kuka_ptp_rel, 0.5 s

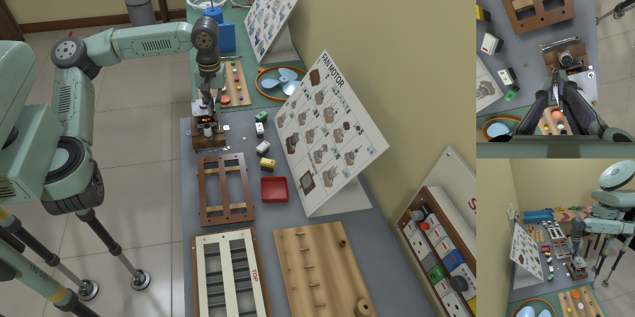R joints -97 110 78 103 67 96 95, 577 306 133, 0 0 -100, -96 27 0, 7. Torso joints 554. Base. Camera 571 -477 770, 6 66 -75, 99 -14 -4

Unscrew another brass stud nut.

PTP_REL {A1 0.67, A2 1.47, A3 1.59, A4 -1.32, A5 -1.02, A6 -1.33, A7 -61.36}
GRIP(5.2)
